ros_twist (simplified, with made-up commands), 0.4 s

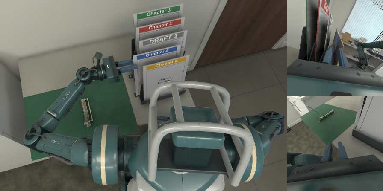R 254 19 82, 29 81 -50, 94 -34 -1, 20. L 447 126 283, 27 -96 1, -94 -26 20, 20. Base. Camera -75 139 1235, 37 -5 -93, -2 -100 5

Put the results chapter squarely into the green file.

right_twist: {linear: {x: 0.000, y: 0.000, z: 0.000}, angular: {x: 0.00, y: 0.00, z: 0.00}}
right_gripper: {position: 0.020}
left_twist: {linear: {x: 0.009, y: -0.033, z: 0.000}, angular: {x: 0.00, y: 0.00, z: 0.00}}
left_gripper: {position: 0.020}
cmd_vel: {linear: {x: 0.000, y: 0.000}, angular: {z: 0.000}}
